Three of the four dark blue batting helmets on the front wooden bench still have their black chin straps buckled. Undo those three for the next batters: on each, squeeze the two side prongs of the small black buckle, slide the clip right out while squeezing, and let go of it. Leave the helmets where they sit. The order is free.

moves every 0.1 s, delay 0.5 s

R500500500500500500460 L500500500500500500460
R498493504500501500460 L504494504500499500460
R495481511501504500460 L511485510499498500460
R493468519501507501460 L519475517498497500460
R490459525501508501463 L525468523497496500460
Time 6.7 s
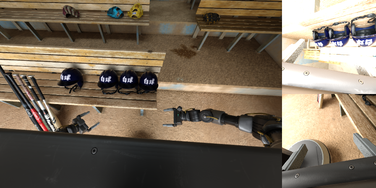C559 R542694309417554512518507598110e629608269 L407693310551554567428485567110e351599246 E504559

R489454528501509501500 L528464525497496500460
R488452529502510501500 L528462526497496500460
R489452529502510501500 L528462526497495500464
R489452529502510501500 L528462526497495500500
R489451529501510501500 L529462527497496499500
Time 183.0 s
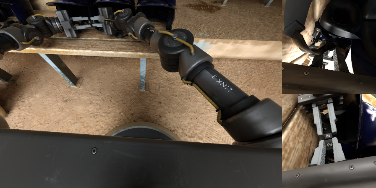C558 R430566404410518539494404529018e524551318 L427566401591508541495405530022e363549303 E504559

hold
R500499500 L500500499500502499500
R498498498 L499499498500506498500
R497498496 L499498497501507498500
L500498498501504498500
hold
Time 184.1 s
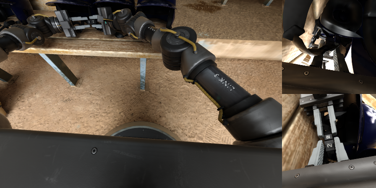C558 R430566403410518540494404529026e526550319 L426566401594506535494405530022e365551305 E504559

R501500500
hold
R501500501
hold
R500500500
hold
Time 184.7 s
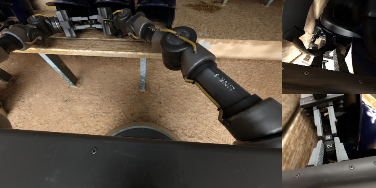C558 R430566403410518539494404529026e526550319 L426566401594506534495405531022e365551306 E504559

hold
hold
R500500500
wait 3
R500499500500500500474
hold
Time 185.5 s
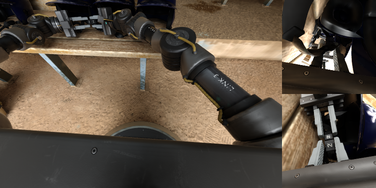C558 R430566403410518539494404529026e526550319 L426566401594506534495405531022e365551306 E504559

hold
hold
hold
hold
R501500501 L498498498
R502501501 L495498497
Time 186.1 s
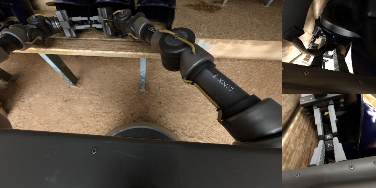C558 R430566403410518539494404529018e525550318 L426566401594506534495405531022e365551306 E504559

R504501503 L493498497
R506501505500501499500 L492498498
R507502506501501496500 L492498498
R507502505502501494500
R508502505502501495500
R508501506501501496500
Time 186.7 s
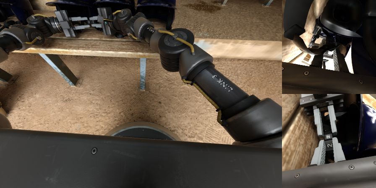C558 R429566402409517538494404529018e524551318 L426566400594506534495405531022e364551305 E504559

hold
hold
R507502506
hold
hold
